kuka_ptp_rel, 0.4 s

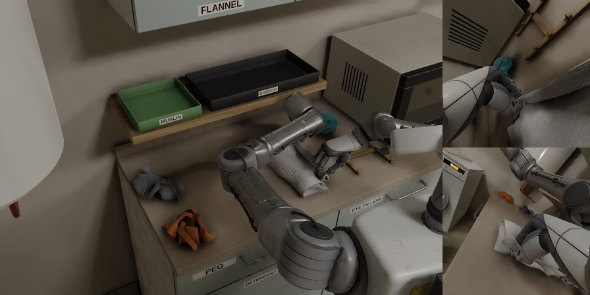R joints 59 54 -58 110 104 -44 -32, 594 -53 39, 2 30 -95, 5 95 30, 2, tips 18 46 132, 18 66 136, 6 64 137, -11 59 130. L joints 75 23 -67 74 56 -59 -1, 795 -30 32, 28 25 -93, -47 88 10, 0, tips 18 -45 134, 27 -59 136, 8 -61 137, -11 -52 131. Torso joints 662. Base. Camera -419 521 996, 78 -18 -61, -23 -97 -1

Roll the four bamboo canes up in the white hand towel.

R: PTP_REL {A1 0.70, A2 -0.29, A3 -0.36, A4 -1.01, A5 0.46, A6 -2.02, A7 -0.98}
R: GRIP(0.0)
R: SET_thumb({thumb_x -5.0, thumb_y -37.8, thumb_z 19.6})
R: SET_index({index_x 2.7, index_y 21.1, index_z 10.1})
R: SET_middle({middle_x 0.4, middle_y 13.6, middle_z 6.6})
R: SET_ring({ring_x 0.0, ring_y 8.0, ring_z 2.6})
L: PTP_REL {A1 -0.37, A2 -0.13, A3 0.47, A4 -0.32, A5 0.50, A6 1.30, A7 -0.90}
L: SET_thumb({thumb_x -6.0, thumb_y 40.0, thumb_z 21.1})
L: SET_index({index_x 4.1, index_y -23.4, index_z 9.4})
L: SET_middle({middle_x 0.3, middle_y -15.7, middle_z 6.9})
L: SET_ring({ring_x 0.0, ring_y -9.3, ring_z 0.0})
